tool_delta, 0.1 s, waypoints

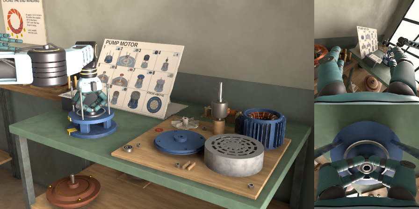R -239 409 1136, 0 100 1, 85 0 52, 7, tips 19 -11 108, 19 12 108, -19 12 108, -19 -12 108. L -629 208 1488, 100 7 -1, 1 -31 -95, 112, tips 19 66 131, 19 -66 131, -19 -66 131, -19 66 131. Base. Camera 472, 0 32 95, 100 1 0

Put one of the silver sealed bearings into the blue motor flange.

R500500502500500502506t500497500i500504500m500504500r500496500 L500500501500500500500 B500500500
